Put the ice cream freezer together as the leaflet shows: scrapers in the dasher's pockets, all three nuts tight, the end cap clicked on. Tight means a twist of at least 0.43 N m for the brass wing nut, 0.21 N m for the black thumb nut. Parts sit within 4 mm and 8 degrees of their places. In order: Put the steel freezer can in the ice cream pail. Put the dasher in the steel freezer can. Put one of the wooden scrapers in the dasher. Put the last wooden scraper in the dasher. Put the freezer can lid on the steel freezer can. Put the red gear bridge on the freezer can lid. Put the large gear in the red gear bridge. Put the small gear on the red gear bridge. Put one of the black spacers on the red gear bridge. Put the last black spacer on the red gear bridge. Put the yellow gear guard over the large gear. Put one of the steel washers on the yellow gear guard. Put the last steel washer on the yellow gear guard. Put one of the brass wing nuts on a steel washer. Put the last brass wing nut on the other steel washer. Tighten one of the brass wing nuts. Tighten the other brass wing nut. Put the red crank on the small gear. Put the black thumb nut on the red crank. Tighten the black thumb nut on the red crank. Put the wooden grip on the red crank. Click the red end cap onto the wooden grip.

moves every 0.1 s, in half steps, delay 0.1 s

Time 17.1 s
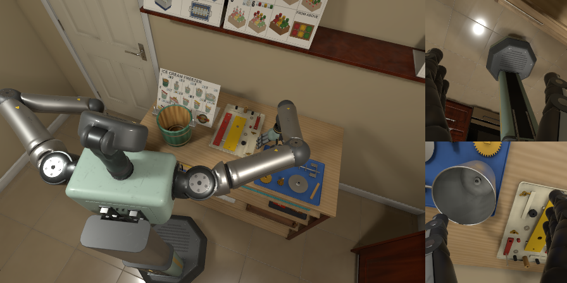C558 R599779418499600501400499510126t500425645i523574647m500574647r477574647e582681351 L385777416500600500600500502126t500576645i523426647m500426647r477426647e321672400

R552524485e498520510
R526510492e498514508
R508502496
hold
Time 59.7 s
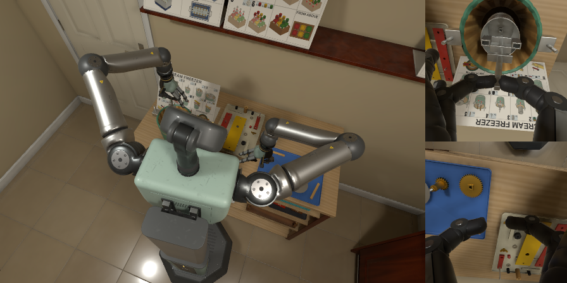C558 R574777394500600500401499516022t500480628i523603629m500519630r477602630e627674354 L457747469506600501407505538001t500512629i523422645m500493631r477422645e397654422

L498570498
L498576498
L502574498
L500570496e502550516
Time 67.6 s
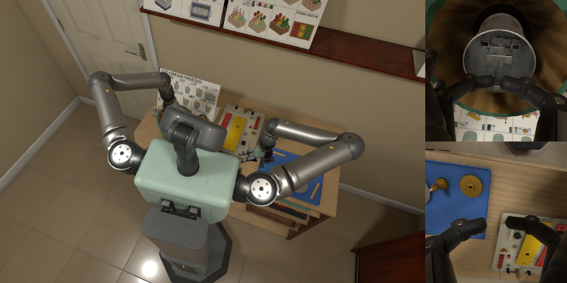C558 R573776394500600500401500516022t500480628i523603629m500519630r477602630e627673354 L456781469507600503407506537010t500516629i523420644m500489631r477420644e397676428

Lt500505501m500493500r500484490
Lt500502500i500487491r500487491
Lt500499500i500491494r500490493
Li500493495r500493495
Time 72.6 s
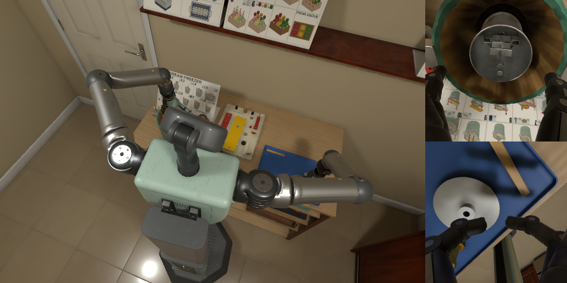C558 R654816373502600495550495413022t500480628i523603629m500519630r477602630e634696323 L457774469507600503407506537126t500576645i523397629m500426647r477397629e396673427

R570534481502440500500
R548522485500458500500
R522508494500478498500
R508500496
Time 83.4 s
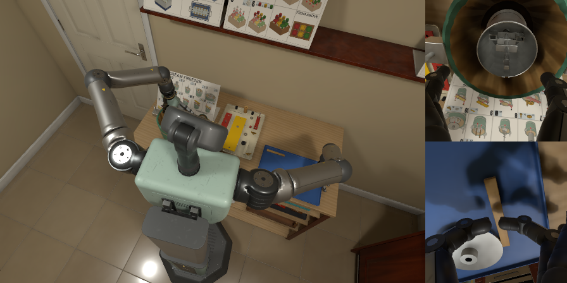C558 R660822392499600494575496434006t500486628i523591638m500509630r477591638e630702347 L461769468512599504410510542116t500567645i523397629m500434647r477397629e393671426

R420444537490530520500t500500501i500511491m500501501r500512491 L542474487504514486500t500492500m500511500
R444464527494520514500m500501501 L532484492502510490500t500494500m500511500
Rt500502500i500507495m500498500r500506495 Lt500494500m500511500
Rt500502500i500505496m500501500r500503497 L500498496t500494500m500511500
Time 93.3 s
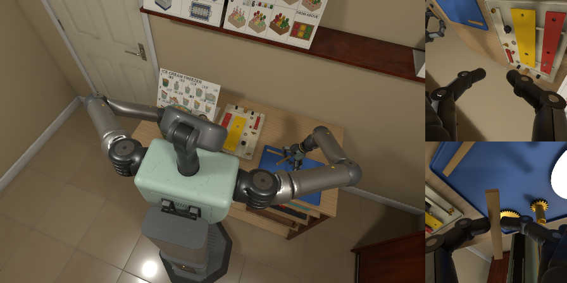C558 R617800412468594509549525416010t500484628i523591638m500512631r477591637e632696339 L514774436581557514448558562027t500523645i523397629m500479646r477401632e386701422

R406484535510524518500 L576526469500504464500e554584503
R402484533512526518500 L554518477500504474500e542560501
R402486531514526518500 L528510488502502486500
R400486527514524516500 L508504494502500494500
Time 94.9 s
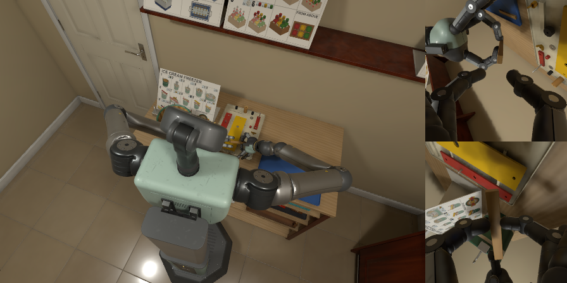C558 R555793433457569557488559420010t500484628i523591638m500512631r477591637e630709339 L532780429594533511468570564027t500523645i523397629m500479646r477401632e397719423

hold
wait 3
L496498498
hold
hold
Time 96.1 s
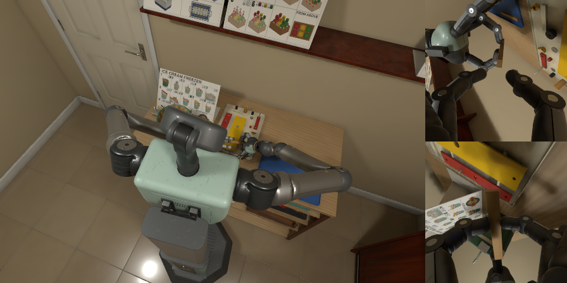C558 R555793433457569558488559420010t500484628i523591638m500512631r477591637e630709339 L534783428595530509471571564023t500521645i523397629m500481646r477401632e400722423

L522512500m500502500r500497497
L522510502t500497499i500503503m500504499r500501501
L512504500t500501501i500499499m500499501r500499499
Lt500497499i500501501m500503499r500501501
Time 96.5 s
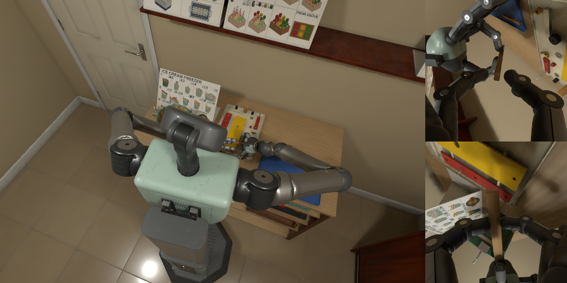C558 R555793433457569558488559420010t500484628i523591638m500512631r477591637e630709339 L539786428595530507473571565017t500519644i523399631m500484645r477399631e404725424

Lt500500501i500497498m500498501r500498498
Lt500498499i500499499m500503499r500499499
Lt500500501i500499499m500499501r500497497
Lt500497500m500503501
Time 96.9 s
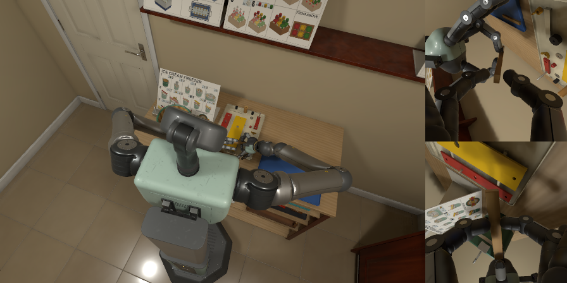C558 R555793433457569558488559420010t500484628i523591638m500512631r477591637e630709339 L539785428595530507473571565016t500518644i523400631m500485646r477400632e404725424

Lt500496501
Lm500504500
Lt500495500m500505500
Lt500495500m500505500
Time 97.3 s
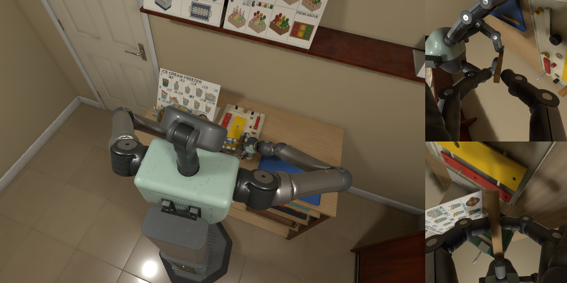C558 R555793433457569558488559420010t500484628i523591638m500512631r477591637e630709339 L539785428595530508473571565009t500515645i523400632m500488646r477400632e404725424

Lt500494500m500505500
Lt500499500m500501500
Lt500497498i500498498m500506497r500498498
Li500501501m500508496r500501501
Lt500495498i500503503m500509497r500503502
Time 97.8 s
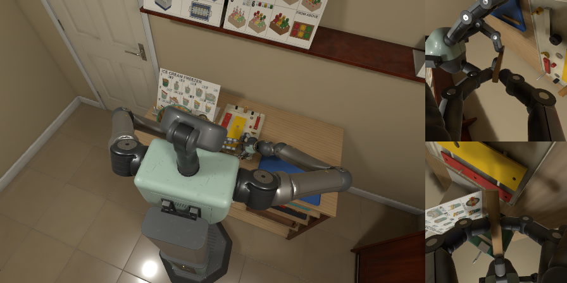C558 R555793433457569558488559420010t500484628i523591638m500512631r477591637e630709339 L539785428595530508473571565005t500512645i523401632m500490646r477401633e404725424

Li500504503m500507497r500503503
Lt500494498i500504503m500507498r500503502
Li500503502r500505504
Rt500501500 Lt500495498i500504503
Rm500499499
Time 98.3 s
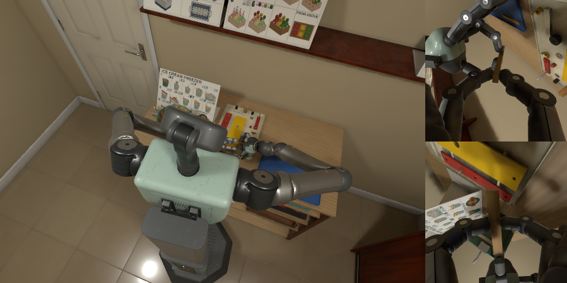C558 R555793433457569558488559420010t500484628i523591638m500512631r477591637e630709339 L539785428595530508473571565004t500512645i523406636m500490647r477407637e404725424

Rt500499500m500501500 Li500504503r500500499
hold
Rt500499500m500501500 Li500501500r500499499
Rt500498500m500501500 Lr500505503
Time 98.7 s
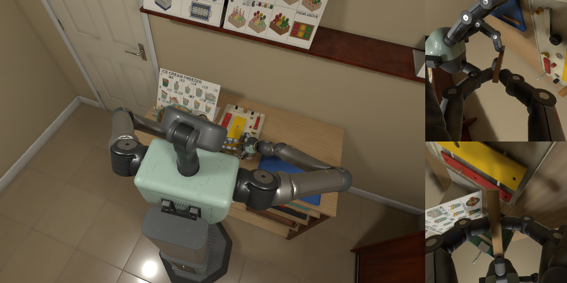C558 R555793433457569558488559420013t500483629i523591638m500514631r477591637e630709339 L539785428595530508473571565004t500512645i523410639m500490647r477407637e404725424

Rt500496500m500503500
Rt500495500i500504498m500506500r500504498 Li500503502
Rt500497500i500507495r500507495
Ri500508494r500508494
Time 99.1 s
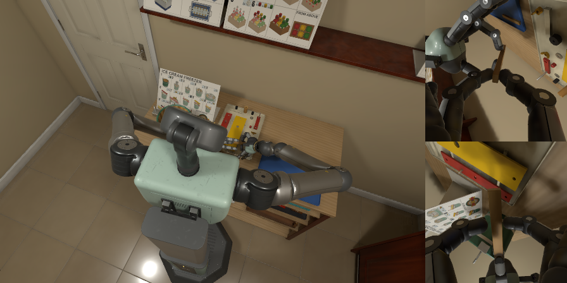C558 R555793433457569558488559420021t500479629i523594636m500518631r477595635e630709339 L539785428595530508473571565004t500512645i523412640m500490647r477413640e404725424

Ri500507494r500507495
Ri500505496r500505496
Ri500504497
hold
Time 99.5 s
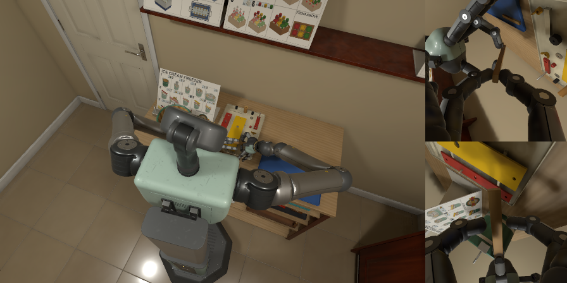C558 R555793433457569558488559420023t500479628i523602630m500520631r477602630e630709339 L539785428595530508473571565004t500512645i523413641m500490647r477413640e404725424

Rr500501499
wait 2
R512478482 L468494506502510510500
R530462466496502498500m500499499 L436488515504524520500e464424518
R556474463486508490500 L418474525506532526500
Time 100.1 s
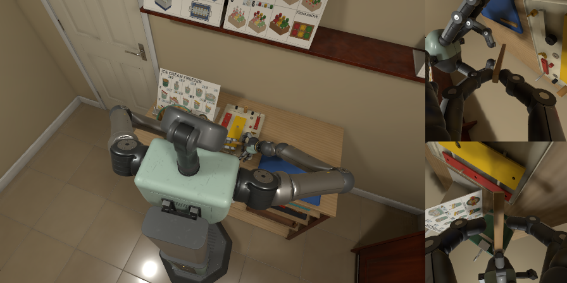C558 R559789430458570557487558419023t500479629i523603629m500520631r477603629e632706334 L532785430593536500473568568004t500512645i523413641m500490647r477413640e400717425

R578500471474512484500 L412464533508536532500
R586526485468514484500 L415454547508538536500
R584544501466516484500 L425446557510540536500
R582554511466516482500e489500562 L435440563510540534500e526390520
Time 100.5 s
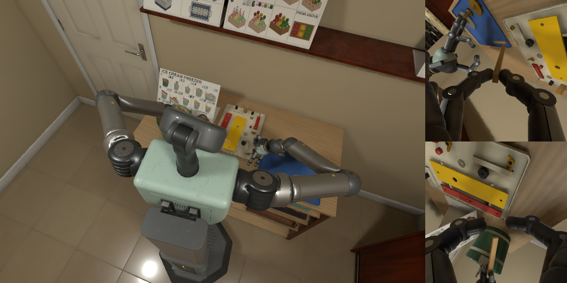C558 R577794426471585544484541410022t500479629i523603629m500519630r477603629e632702335 L514776439579559480479556580004t500512645i523413641m500490647r477413640e395694428

R580556513466516482500 L443434563512538534500
R578556515466518484500 L447428565516540534500
R576556515464518484500 L449428563516540534500
R576556519464516484500 L447430563518538534500
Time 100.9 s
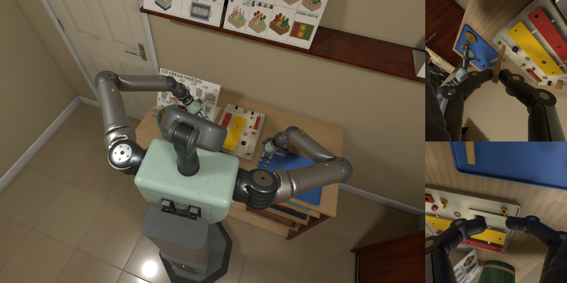C558 R595807429486596522476518405022t500479629i523603629m500519630r477603629e628704350 L501763453554578468491543590004t500512645i523413641m500490647r477413640e405672431

R574558521466516486500 L445432563520538532500e584424505
R568556519468516486500 L437440559520540530500e576442501
R560550517470514488500 L427450551520540530500e570454499
R538534514480508492500 L415466543524538530500e552466497
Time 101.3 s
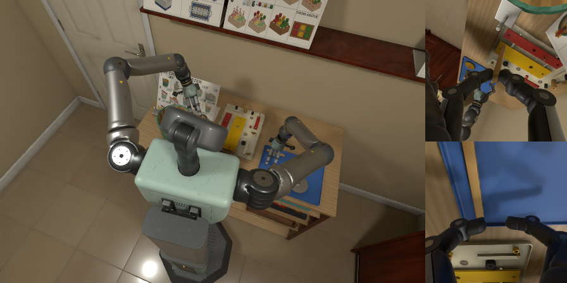C558 R611820434495600499465497406022t500479629i523603629m500519630r477603629e616709371 L487750467527592470510528595004t500512645i523413641m500490647r477413640e419658431

R518516506490504494500 L408486533524538528500e528484498
L408510521524538526500e510494498
L420526511522532522500
L446524507516522516500
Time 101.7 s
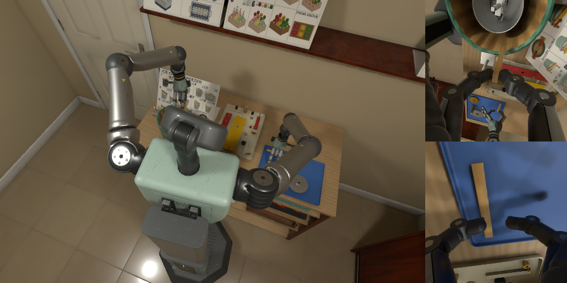C558 R614822435498600494464493407022t500479629i523603629m500519630r477603629e611711376 L468752473504599483532515594004t500512645i523413641m500490647r477413640e419655430

L474516504508512510500
R500500500 L490508502504506504500
hold
hold
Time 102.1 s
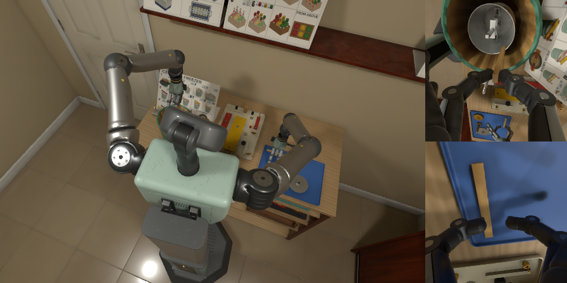C558 R614823435498600494464494407022t500479629i523603629m500519630r477603629e611711376 L465754475499599487537512592004t500512645i523413641m500490647r477413640e419654429

hold
hold
hold
hold
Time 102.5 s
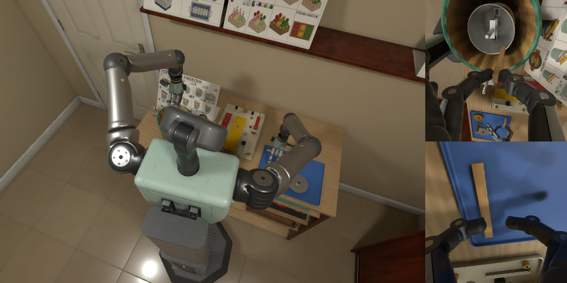C558 R614822435498600494464494407022t500479629i523603629m500519630r477603629e611711376 L465754474499599487537512592004t500512645i523413641m500490647r477413640e419654429

hold
R498496496 L498500496
R498496496
hold
hold
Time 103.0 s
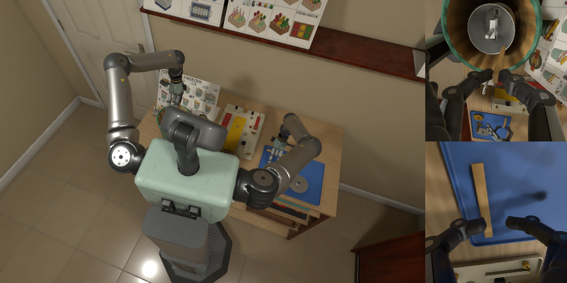C558 R614822435498600494464494407022t500479629i523603629m500519630r477603629e612711375 L465754474499599487537512592004t500512645i523413641m500490647r477413640e419654429

L498506472498500502500
L495520452494502504500
L493542458496502504500e492534512
L496560474498500502500e496550518
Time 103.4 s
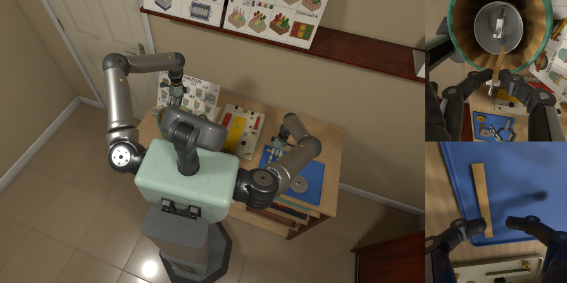C558 R614822435498600494464494407022t500479629i523603629m500519630r477603629e611711376 L464756469497599485537515592004t500512645i523413641m500490647r477413640e417655429

L496572488e506548518
L498576496e508558520
L498576498m500508497e504564518
L496572496e508556514
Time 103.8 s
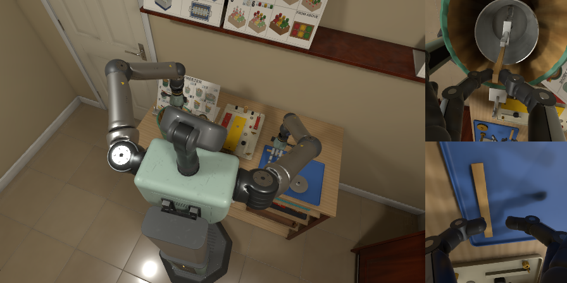C558 R614822435498600494464494407022t500479629i523603629m500519630r477603629e611711376 L464774466496599484537516591004t500512645i523413641m500490647r477413640e416669434

L496542496e508532508
L498512496e508514504
hold
hold
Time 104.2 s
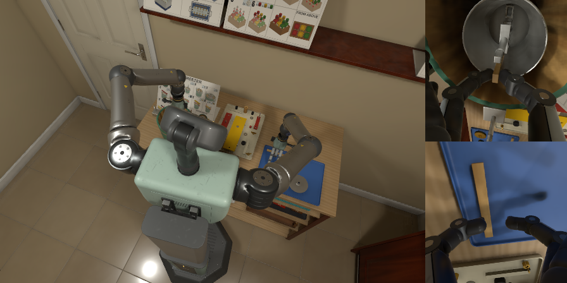C558 R614822435498600494464494407022t500479629i523603629m500519630r477603629e612711375 L464782466496599484537516591004t500512645i523413641m500490647r477413640e416673435

hold
hold
L500500500
hold
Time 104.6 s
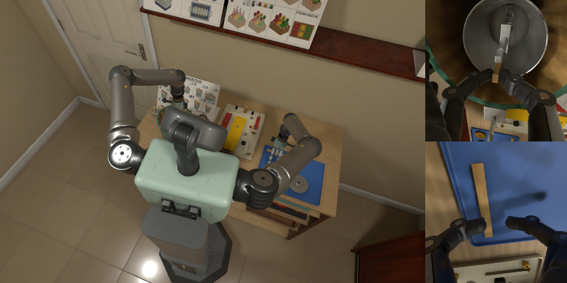C558 R614822435498600494464494407022t500479629i523603629m500519630r477603629e612711376 L464782466496599484537516591004t500512645i523413641m500490647r477413640e416673435

L498498498
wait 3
L498500498
L498504498
L498508498
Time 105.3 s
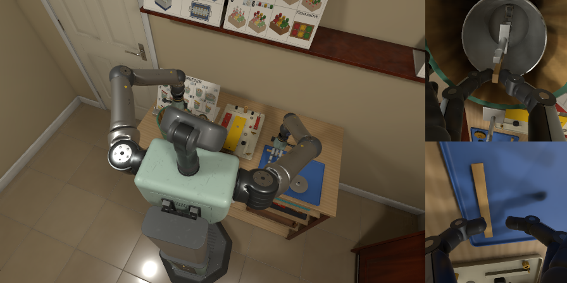C558 R614822435498600494464494407022t500479629i523603629m500519630r477603629e612711375 L464782466496599484537516591004t500512645i523413641m500490647r477413640e417673435

L498508498
L500508498
L500508496
L498508496
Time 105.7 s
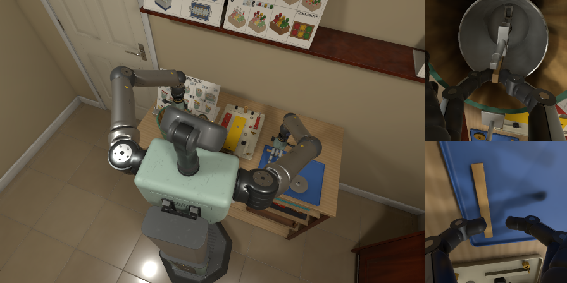C558 R614822435498600494464494407022t500479629i523603629m500519630r477603629e612711375 L464784466496599484537516591004t500512645i523413641m500490647r477413640e417675435

L498508496
L498508498
L498508498
L498506498e508518504
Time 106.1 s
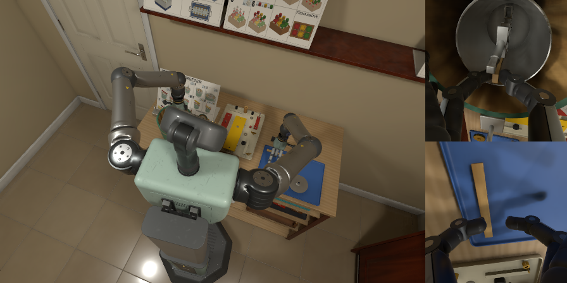C558 R614822435498600494464494407022t500479629i523603629m500519630r477603629e612711375 L464786466496599484537516591004t500512645i523413641m500490647r477412640e417676435

L498498498e508504502
hold
hold
hold
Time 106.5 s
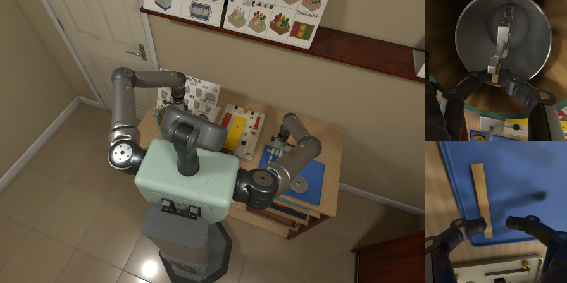C558 R614822435498600494464494407022t500479629i523603629m500519630r477603629e612711375 L464786466496599484537516591004t500512645i523413641m500490647r477412640e417676435

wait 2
Lt500497499m500506497
Lt500499500m500502499r500501500
Lt500501500m500499500r500501500
Lr500500501
Lt500501500m500499500r500500501
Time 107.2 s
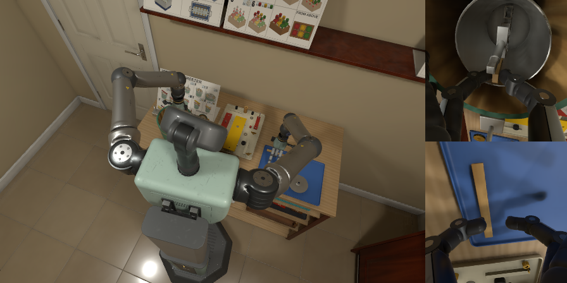C558 R614822435498600494464494407022t500479629i523603629m500519630r477603629e612711375 L464786466496599484537516591006t500513645i523413641m500489647r477412639e417676435

Lt500501500m500499500r500501500
Lt500503500m500497500r500503501
Lt500504500m500497500r500502500
Lt500503500r500501500
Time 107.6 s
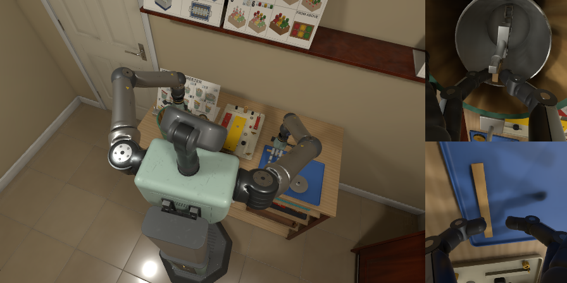C558 R614822435498600494464494407022t500479629i523603629m500519630r477603629e612711375 L464786466496599484537516591010t500515645i523413641m500487647r477412640e417676435

hold
Lr500501501
hold
Lr500502502
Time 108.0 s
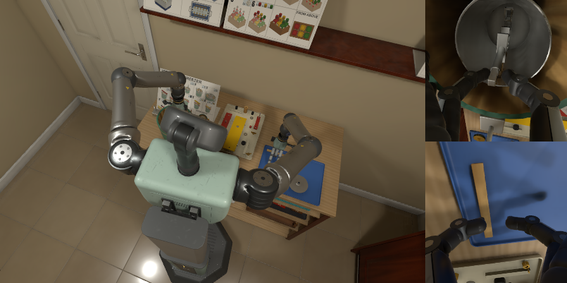C558 R614822435498600494464494407022t500479629i523603629m500519630r477603629e612711375 L464786466496599484537516591014t500517645i523413641m500485647r477412639e417676435

Lr500501501
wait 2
R498500498
R498504496
R500508496
